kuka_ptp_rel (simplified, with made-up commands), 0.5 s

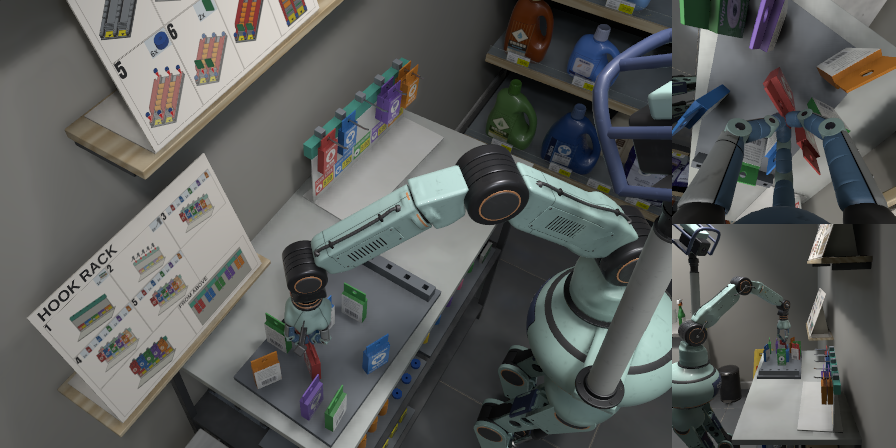R joints -40 44 74 -4 58 49, 464 390 974, -1 0 -100, 99 -13 -1, 0, tips 0 -5 145, 8 5 145, -5 3 145. Torso joints 307. Base. Camera 90 926 2184, 31 -53 -79, -87 -50 0

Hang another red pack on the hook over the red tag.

PTP_REL {A1 0.69, A2 -7.25, A3 -4.69, A4 0.39, A5 11.74, A6 -5.50}
GRIP(41.7)
